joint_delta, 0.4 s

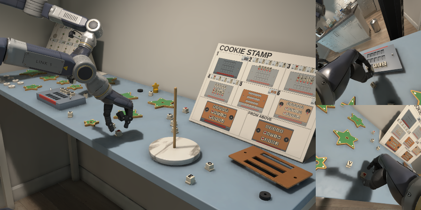R joints 59 61 -98 62 75 -34 -13, 585 -341 36, -1 0 -100, 96 28 -1, 21, tips 15 22 124, 15 72 125, 7 43 74, -10 40 66, -22 39 60. L joints 19 69 -95 46 116 -89 -108, 468 88 88, -12 2 -99, 69 72 -6, 5, tips 15 -31 124, 16 -57 126, 7 -45 63, -10 -42 56, -22 -42 51. Torso joints 699. Base. Camera 418 -1335 473, 27 90 -34, 96 -29 0

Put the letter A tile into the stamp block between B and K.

R501501500503498499504499t500500500i499500500m500500500r500500500l501500500 L378498484415486436372495t502483495i503517493m500500500r499500501l500500500 T499 B500500500
